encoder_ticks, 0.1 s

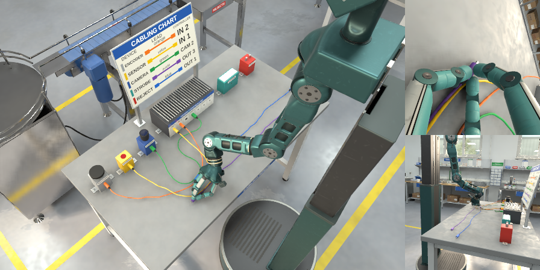R joints -13 3 67 36 -97 -33, 313 233 19, 7 80 -59, 89 22 41, 5, tips 0 -10 149, 9 5 154, -10 6 151. Torso joints 830. Base. Camera -76 696 1311, 35 -46 -82, -80 -61 0
1902,2083,2809,2454,941,1672,5,0,-10,149,9,5,154,-10,6,151,830,0,0,2048

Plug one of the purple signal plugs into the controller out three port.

1900,2081,2809,2451,938,1681,16,0,14,134,9,5,155,22,-13,123,830,0,0,2048
